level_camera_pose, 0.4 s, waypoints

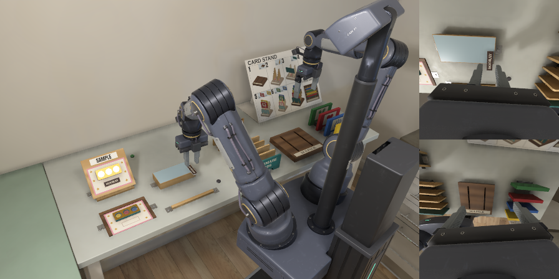R 419 702 1324, 0 100 0, 76 0 65, 110. L -48 853 1028, -1 100 0, 88 1 48, 29. Base. Camera 932, 1 59 81, 100 -2 0
R605676581500600500576500565110 L488713507499600500588501548029 B500500500

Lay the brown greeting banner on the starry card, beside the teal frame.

L488722508500600500586500551029
